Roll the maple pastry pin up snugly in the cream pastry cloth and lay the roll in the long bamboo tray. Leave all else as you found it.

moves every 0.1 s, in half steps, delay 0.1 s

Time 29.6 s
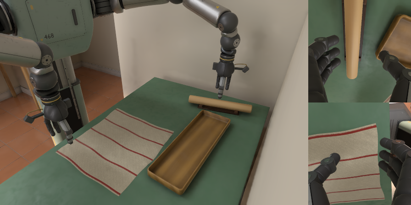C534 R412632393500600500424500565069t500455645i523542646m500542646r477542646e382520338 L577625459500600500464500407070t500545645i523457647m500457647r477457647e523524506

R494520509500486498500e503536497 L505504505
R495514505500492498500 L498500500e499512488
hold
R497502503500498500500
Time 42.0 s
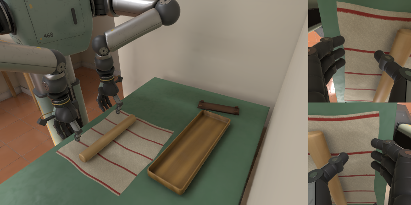C534 R416638400500600500417500556039t500471645i523528647m500528647r477528647e392530341 L447638446500600500583500444051t500535644i523466646m500466646r477467646e511537463

R495522505 L497524505t500495500i500505500m500505500r500505500
R495528505 L495526505
R497526505 L495524505t500499500i500501500m500501500r500501500
R497520503 L497522503t500493499i500504500m500504500r500504500
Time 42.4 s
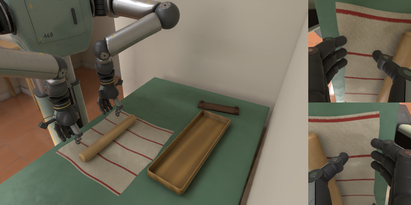C534 R416643400500600500417500556039t500471645i523528647m500528647r477528647e393533341 L446643446500600500583500444044t500532645i523470646m500470646r477471646e511540463

R497518503 L497520503t500499500i500501500m500501500r500501500
R498518500 L498518502t500497500i500502500m500502500r500502500
R500518502 L498516502t500501501r500499500
R500516502 L500516502e496506499
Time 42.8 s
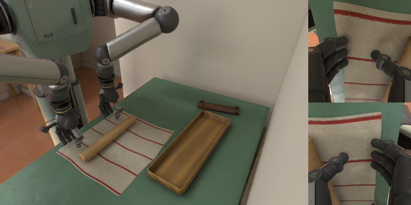C534 R415647401500600500417500556039t500471645i523528647m500528647r477528647e393537341 L446647446500600500583500444039t500529644i523472646m500472646r477472646e511544463

R500514502 L500514502e498506500
L500508502r500500501
Li500499501m500499501r500500501
hold
